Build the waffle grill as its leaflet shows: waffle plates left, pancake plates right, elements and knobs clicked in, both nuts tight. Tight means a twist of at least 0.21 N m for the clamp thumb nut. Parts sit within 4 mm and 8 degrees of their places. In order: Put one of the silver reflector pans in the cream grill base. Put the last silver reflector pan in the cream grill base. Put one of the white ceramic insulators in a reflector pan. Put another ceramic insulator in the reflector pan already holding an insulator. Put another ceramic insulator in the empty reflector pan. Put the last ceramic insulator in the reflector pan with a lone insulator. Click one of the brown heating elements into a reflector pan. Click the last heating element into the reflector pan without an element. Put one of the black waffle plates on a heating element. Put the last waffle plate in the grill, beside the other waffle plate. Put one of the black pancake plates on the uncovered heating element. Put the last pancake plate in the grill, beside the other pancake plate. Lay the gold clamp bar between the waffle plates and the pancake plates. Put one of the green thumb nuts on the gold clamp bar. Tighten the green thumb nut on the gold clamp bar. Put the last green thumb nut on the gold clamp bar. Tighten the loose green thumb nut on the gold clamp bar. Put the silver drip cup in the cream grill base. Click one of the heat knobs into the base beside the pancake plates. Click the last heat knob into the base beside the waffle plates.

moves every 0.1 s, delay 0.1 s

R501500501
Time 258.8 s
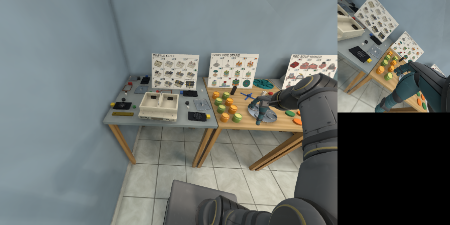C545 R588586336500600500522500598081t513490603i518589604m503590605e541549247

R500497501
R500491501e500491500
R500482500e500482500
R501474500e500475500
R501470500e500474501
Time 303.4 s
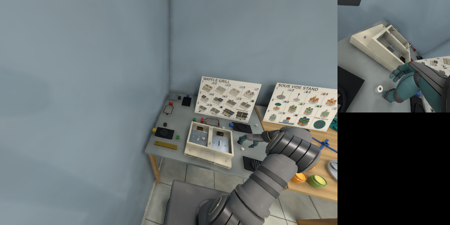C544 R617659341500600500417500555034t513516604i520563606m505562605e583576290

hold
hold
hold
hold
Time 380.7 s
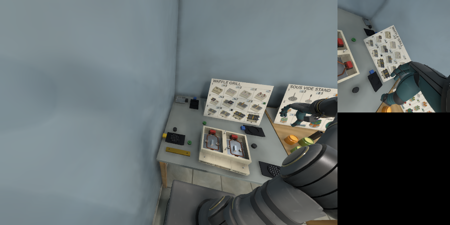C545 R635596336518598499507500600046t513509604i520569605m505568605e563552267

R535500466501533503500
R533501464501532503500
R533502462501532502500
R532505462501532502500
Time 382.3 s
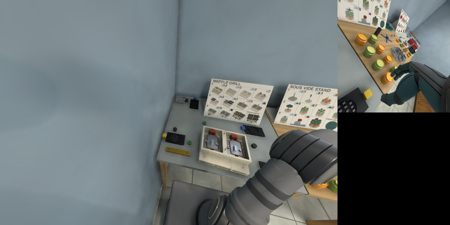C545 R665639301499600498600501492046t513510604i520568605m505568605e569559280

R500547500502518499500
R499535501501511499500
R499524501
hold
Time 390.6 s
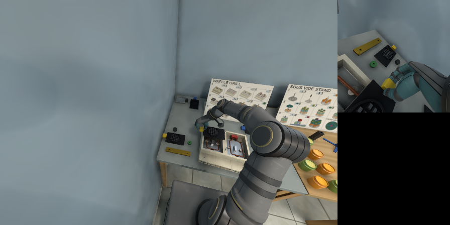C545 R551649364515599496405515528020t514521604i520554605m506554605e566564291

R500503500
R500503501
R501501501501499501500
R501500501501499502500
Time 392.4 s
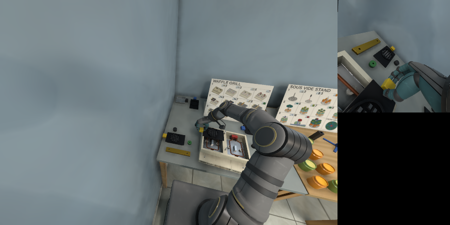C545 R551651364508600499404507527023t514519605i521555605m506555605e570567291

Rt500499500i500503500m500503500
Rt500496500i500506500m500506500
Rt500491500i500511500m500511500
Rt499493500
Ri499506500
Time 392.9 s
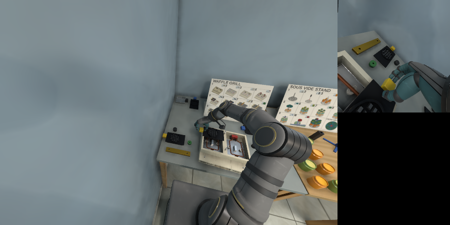C545 R551651364508600499404508527034t514515605i521562605m506562605e570567291

hold
hold
R500498500
R500491500
R499481500
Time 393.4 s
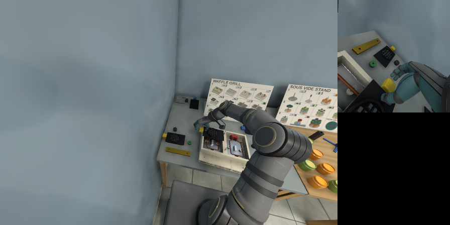C545 R551651364508600499404508527044t513511605i520568605m506567605e570567291

R493469500499504501500
R485461499497509502500
R470456500495516503500
R458454499493521504500
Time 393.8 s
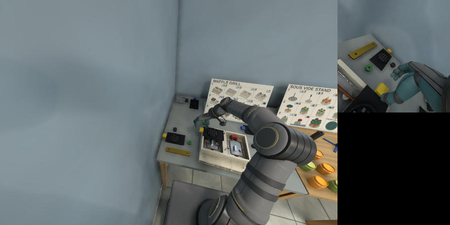C545 R549642364507600498405507531044t513511605i520568605m506567605e567563288

R449453500492525505500
R446453499492527507500
R447455499492529508500
R448457499493529509500
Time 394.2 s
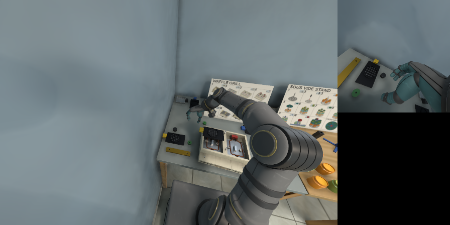C545 R533626364499599488417506556044t513511605i520568605m506567605e557556282

R449460499494530510500
R448466499494530511500
R447483498495530511500
R449503498496530511500
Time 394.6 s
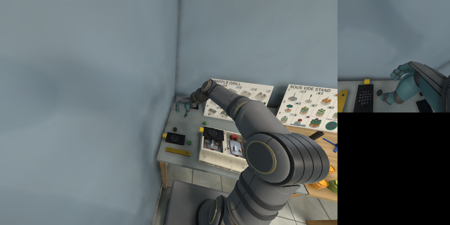C545 R514611363483597483442504581044t513511605i520568605m506567605e549552275

R460530498497530511500
R475550498498530511500
R489565498499530512500
R498571498500529511500
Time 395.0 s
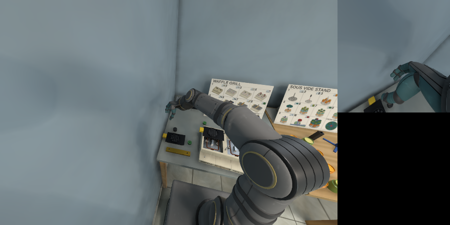C545 R498618363465593488474503597044t513511605i520568605m506567605e545551272

R502573498501527510500
R503570498502524509500
R503561499502520507500
R503550499502516505500
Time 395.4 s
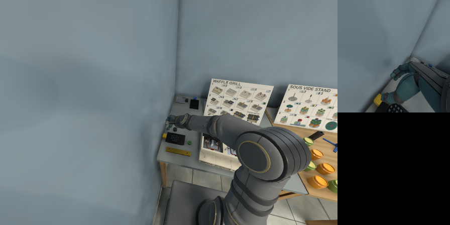C545 R496643363452588503507501600044t513511605i520568605m506567605e548554281

R502538499501510503500
R501529499
R501516500
R501507500
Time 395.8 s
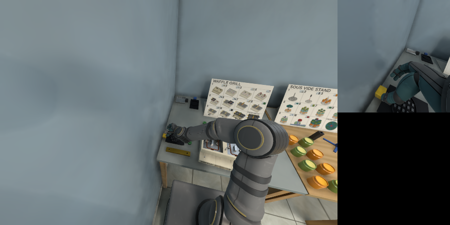C545 R497658363448585511522500598044t513511605i520568605m506567605e555562293

hold
hold
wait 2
R495509501
R490518502
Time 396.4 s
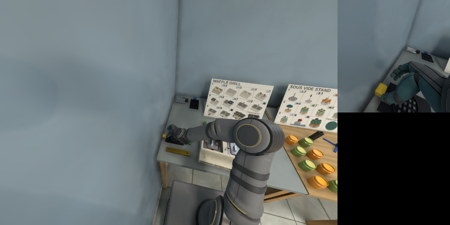C545 R497660363449585511522500598044t513511605i520568605m506567605e556563295

R488523502
R490520502
R492515502
R494511502
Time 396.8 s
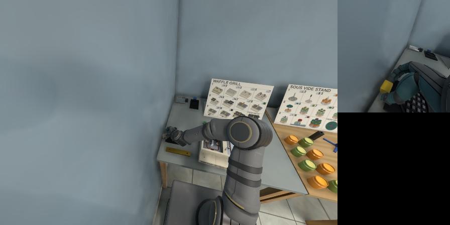C545 R494665363449585511521500598044t513511605i520568605m506567605e555569301

R496507501
hold
hold
hold
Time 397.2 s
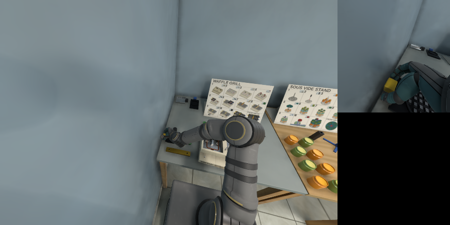C545 R491669364449585511521500598044t513511605i520568605m506567605e554571303

Rt500505500i500497500m500497500
Rt500507500i500495500m500495500
Ri500495500
R501499500t500505500i500495500m500495500
Rt500505500i500494500m500495500
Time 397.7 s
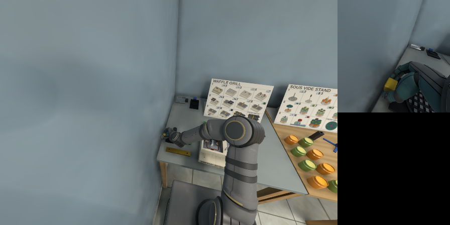C545 R491669364449585511521500598035t513516605i520563606m506563605e554571303

Ri500495500m500495500
Rt500505500i500494500m500495500
Rt500503500i500499500m499500500
Rt501514496i499493498m499494498
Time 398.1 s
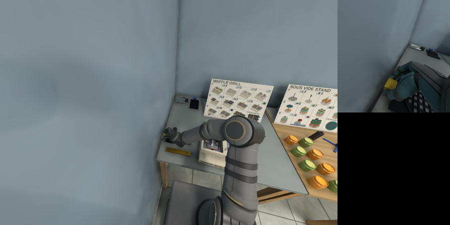C545 R491669364449585511521500598025t513520605i520558606m505558605e554571303

Rt502527490i498487496m499488495
Rt504536483i498481493m499483492
hold
R501498500i498480493m499482492
R501491500
R501482500
R501476500
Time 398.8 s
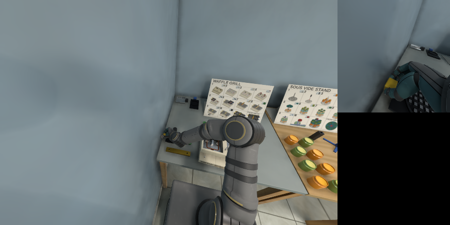C545 R491669364449585511521500598022t513523604i520557605m504557605e554571303

R500475500
R501482500
hold
hold
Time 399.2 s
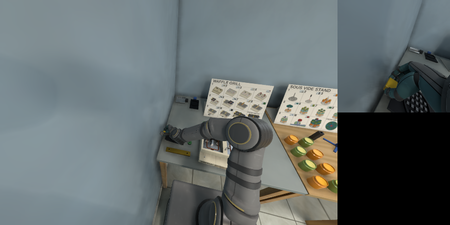C545 R491661364448585511522500598022t513523604i520557605m503557605e552565297

R501499500
hold
R501497500
R501489500
R504480503500501499500
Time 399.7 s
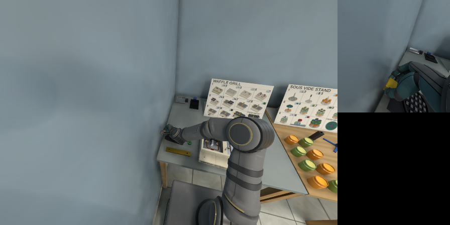C545 R491660364448585511521500598022t513523604i520557605m503557605e552565297

R514476514499501496500
R525477526499502494500
R530484532499502493500
R529491531499502493500
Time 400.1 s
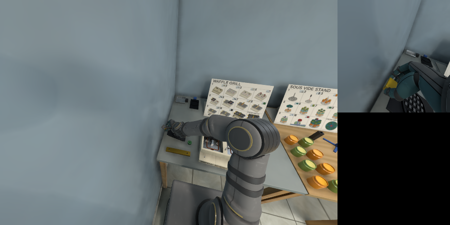C545 R496653370452587511523500597022t513523604i520557605m503557605e548560292

R527497529499502493500
R526499528499502493500
R526501528499502493500
R525502527499502493500
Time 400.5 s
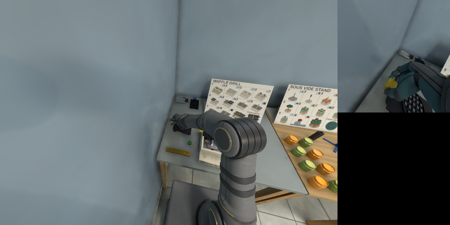C545 R506652380459591511525500597022t513523604i520557605m503557605e540560291

R526503527499502493500
R526505526499503492500t503534483i497480492m501481491
R527513527499503492500
R524522525499503493500
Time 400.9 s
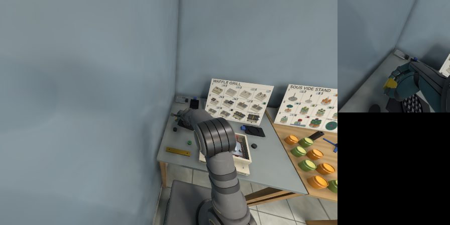C545 R514654389466594510527500596022t513522604i520556605m504557605e527564294

R518527518499502495500
R511526509500501497500
R505517503
hold
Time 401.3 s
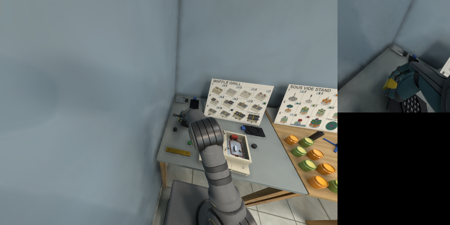C545 R520663395472595510529499596022t512522604i520556605m504557605e526572302

R501501499500500499500
hold
R501499499
hold
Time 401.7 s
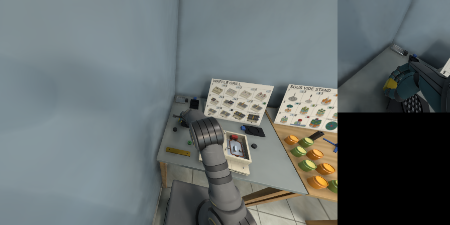C545 R520664396472596510529499596022t512522604i520556605m504557605e526573303

R501501500500501498500
R501507500497503492500
R500511500496505485500
R498511501497504486500
R498509501499502491500
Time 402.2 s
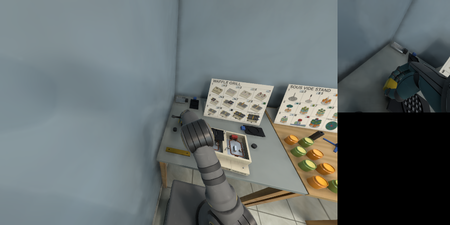C545 R520667396480598508532499595022t511522604i520556605m504557605e517577302

hold
hold
R501500499
hold
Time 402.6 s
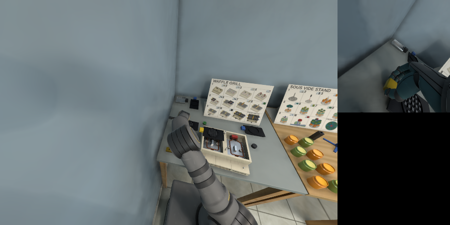C545 R520669396487599507533498594022t511522604i520556605m504557605e510582301

hold
Rt502519494i498490497m500490496
R501500500t501500500i500499500m500499500
Rt500499500i500501500m500501500
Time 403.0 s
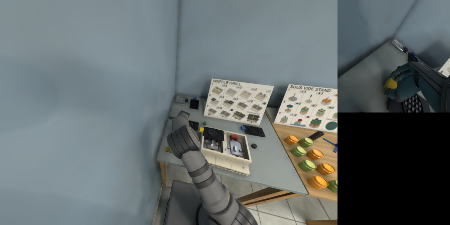C545 R520669396487599507533498594022t511522604i520556605m504557605e510582301

Rt500499500i500502500m500502500
Rt500499500i500502500m500502500
Rt500498500i500502500m500502500
R501500500t500491499i500508500m500507499
Rt501492500i500508501m501507500
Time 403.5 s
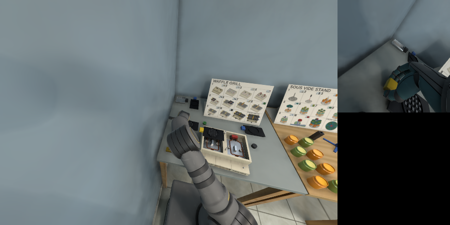C545 R520669396487599507533498594028t511519604i520559605m504560606e510582301

Rt501495500i500505500m501505500
hold
R501495500
R501486500i500501500
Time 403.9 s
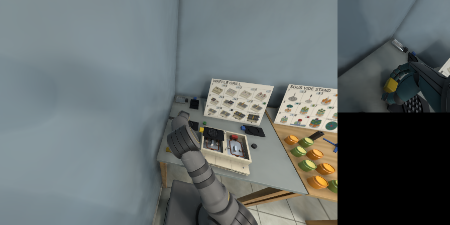C545 R520669396487599507533498594042t512512604i520566605m505566605e510582301

R501480500500496500500
R501479500499488500500
R502484500499478499500
R502488500499472498500e542481508
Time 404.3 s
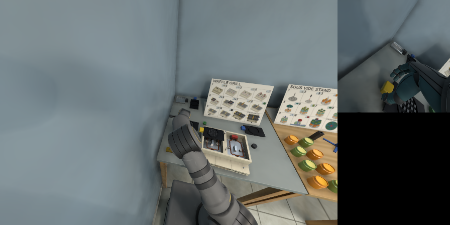C545 R520664396487599506529498596043t512511604i520567605m505566605e512579300

R501490500500468497500
R500492500500467497500
R501492501500466498500
R501492501500467498500
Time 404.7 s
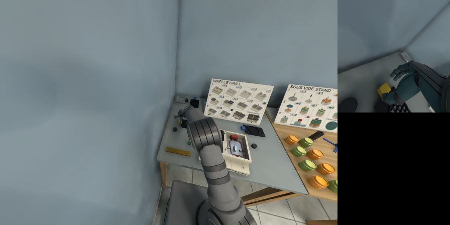C545 R520661396490599501493498600043t512511604i520567605m505566605e527573303

R501493500500467498500
R501494500501467497500
R501495500501466498500
R501495500501467498500
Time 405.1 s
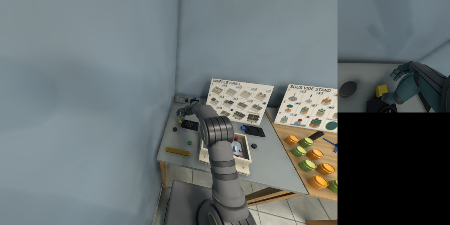C545 R520658396494600498454499589043t512511604i520567605m505566605e536574306

R501494499501467498500
R501494499502467498500
R501493499502467498500e507522513
R501493499502467498500e505525514
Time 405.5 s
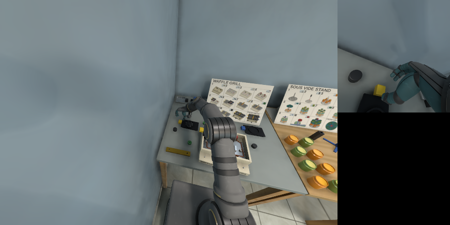C545 R520656396498600498422500563043t512511604i520567605m505566605e541580310

R500497499502472499500
R501504499501481500500
R501508499501490500500
R501506500
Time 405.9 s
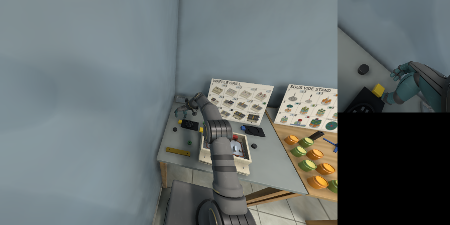C545 R520655395500600500405500532043t512511604i520567605m505566605e543588314

hold
hold
hold
R500510500
R500521500499499500500
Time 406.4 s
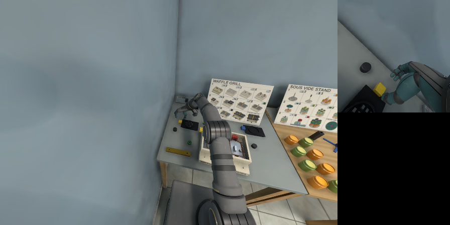C545 R520657395500600500404500529043t512511604i520567605m505566605e543589315

R500526500
R501523500
R501517500
R501513499
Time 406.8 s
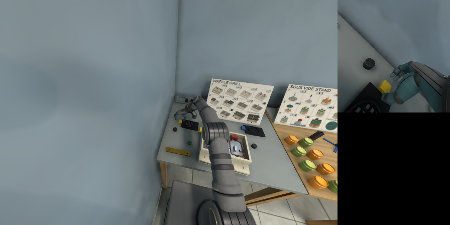C545 R520665395500600499404500528043t512511604i520567605m505566605e543594317

R500508499
hold
hold
hold
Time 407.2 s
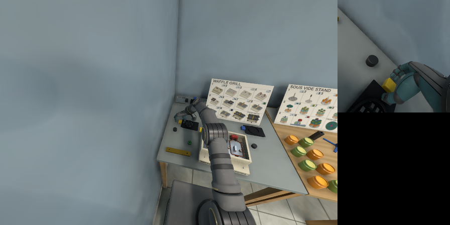C545 R520668395500600499404500528043t512511604i520567605m505566605e544596317

Rt500503500i500497500m500497500
Rt500505500i500495500m500495500
Rt500505500i500495500m500495500
Rt500504500i500495500m500495500
Rt500504500i500495500m500495500
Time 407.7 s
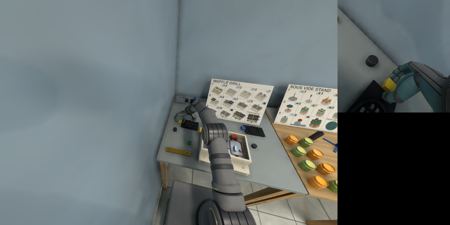C545 R520668395500600499404500528035t512515604i520562605m505562605e544596317

Rt500504500i500495500m500495500
Rt500504500i500495500m500495500
Rt500504500i500495500m500495500
Rt500504500i500495500m500499500
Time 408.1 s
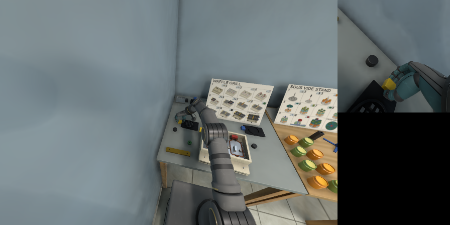C545 R520668395500600499404500528025t513520604i520557605m505557606e544596317

Rt500505499i499498499m500497498
Rt501514496i499494498m500493497
R501500500t502522492i498490496m500489495
Rt502523492i498489496m500488495
Rt502523492i498488496m499487495
R501497500
R501489500
R501477500
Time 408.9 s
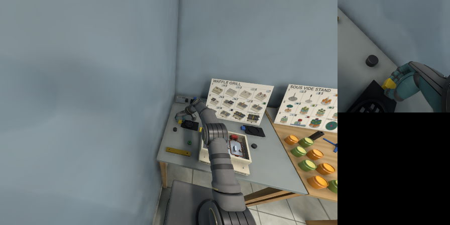C545 R520668395500600499404500528020t512522604i519555605m505555605e544596317

R501462499
R501450498500500499500
R502437496500500498500
R504431491499500497500
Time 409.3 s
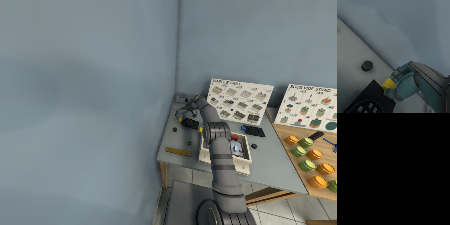C545 R520658395500600500404500528020t513521604i519554605m505553605e544590315

R511433478498500496500t502525491m500490496
R517443465e498449467
R525462450498500496500e500444457
R529480440e502448451
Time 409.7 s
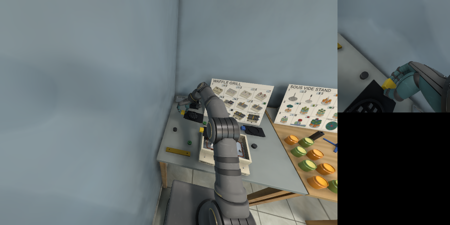C545 R523635389504600499404504529020t513521604i519554605m505554605e543576308

R532499435498500496500
R532510434
R531516436498500496500
R530519438
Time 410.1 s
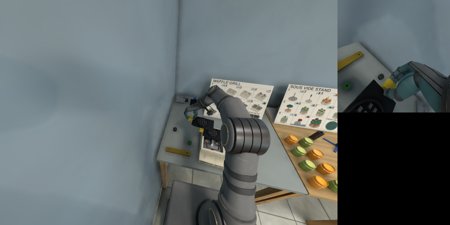C545 R533632368507600498405507529020t513521605i519554605m505554605e544559291

R526521446498500497500
R521524457498500498500
R513525473498500498500
R507523486
